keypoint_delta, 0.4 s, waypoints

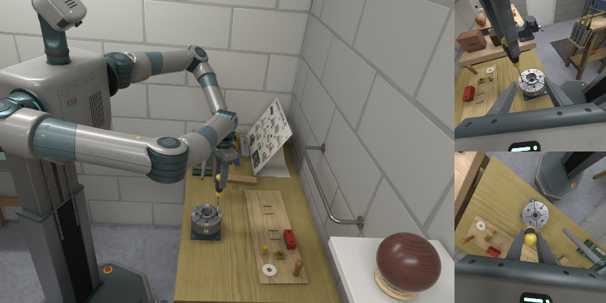R 39 790 1004, 0 100 0, -50 0 86, 31. L 13 846 1095, -11 61 -78, -99 0 14, 75. Camera 1043, 5 54 84, 100 -8 0

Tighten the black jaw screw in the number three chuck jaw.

R500507499500500513500500489 L500500500
